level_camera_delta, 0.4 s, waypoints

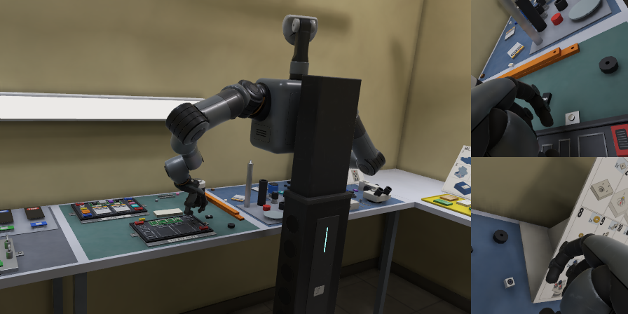R 439 490 2021, 1 100 0, 9 0 100, 16, tips 17 23 108, 26 69 109, 6 44 75, -13 40 67. L -115 541 1442, -1 100 -1, -52 -1 -86, 14, tips 18 -25 108, 26 -68 109, 6 -44 75, -13 -40 66. Base. Camera 588, 2 21 98, 100 -8 0

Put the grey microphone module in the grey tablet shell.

R500500500500500500501t500500500i500501500m500500500r500500500 L413478605501451501499t500501500i500504499m500500501r500500501 B500500500
